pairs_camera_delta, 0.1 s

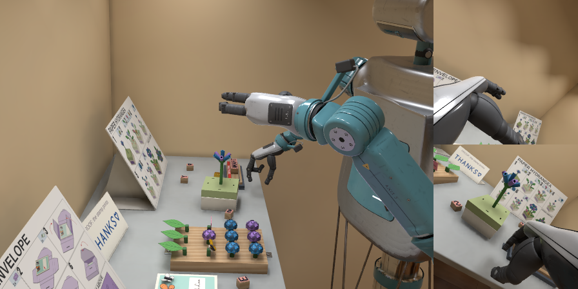R 144 119 1666, -14 96 22, -98 -16 7, 26, tips 15 19 125, 15 75 126, 6 43 74. L 75 -81 883, -10 -20 97, 99 0 11, 96, tips 15 12 123, 21 -106 124, 4 -106 125. Base. Camera 705, 4 -94 -32

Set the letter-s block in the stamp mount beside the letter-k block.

R: position x=+8 y=+26 z=-45 rotation rx=+5.9 ry=+2.8 rz=+2.1 grip=-1 thumb thumb_x=+1 thumb_y=+0 thumb_z=+0 index index_x=+0 index_y=+0 index_z=+0 middle middle_x=+0 middle_y=+0 middle_z=-1 | L: position x=+0 y=+0 z=+0 | base forward=+0 left=+0 turn_left=+0.0
